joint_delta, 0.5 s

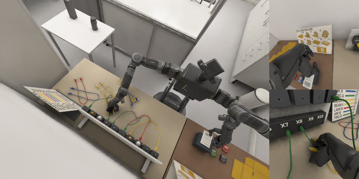R joints 116 77 -121 93 -121 35 -86, 596 -483 2, 39 36 -85, 68 -73 0, 12, tips 17 27 106, 17 66 108, 7 43 74, -10 40 66, -21 39 60. L joints 141 45 -85 109 -91 103 -79, 468 177 320, 16 -23 -96, -82 -57 0, 12, tips 17 -28 106, 17 -66 108, 7 -43 74, -10 -40 66, -22 -39 59. Torso joints 175. Base. Camera 812 -245 1105, -42 -16 -89, -53 85 9

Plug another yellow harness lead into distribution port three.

R492495499497492495510501t500500500i500500500m500500500r500500499l500500500 L500499500499500500500501t500500500i500500500m500500500r500500500l500500500 B500500500
